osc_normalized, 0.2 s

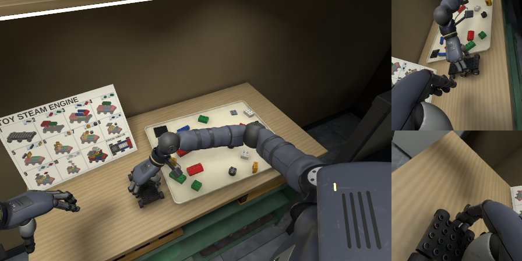R 577 -148 40, 2 -2 -100, 57 82 -1, 58, tips 16 11 125, 24 84 125, 6 84 125, -10 42 56, -22 42 51. L 615 131 254, 0 0 -100, 8 100 0, 96, tips 15 12 123, 21 -106 124, 4 -106 125, -13 -107 122, -28 -104 102. Base. Camera 216 192 818, 32 -63 -71, -89 -46 2

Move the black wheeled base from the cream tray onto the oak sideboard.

[-0.001, 0.000, -0.027, -0.015, -0.020, 0.007, 0.10, 0.000, 0.000, 0.000, 0.000, 0.000, 0.000, 0.000, 0.000, 0.000, 0.000, 0.000, 0.000, 0.000, 0.000, 0.000, 0.000, 0.000, 0.000, 0.000, 0.000, 0.000, -1.00, 0.000, 0.000, 0.000, 0.000, 0.000, 0.000, 0.000, 0.000, 0.000, 0.000, 0.000, 0.000, 0.000, 0.000, 0.000, 0.000, 0.000, 0.000]
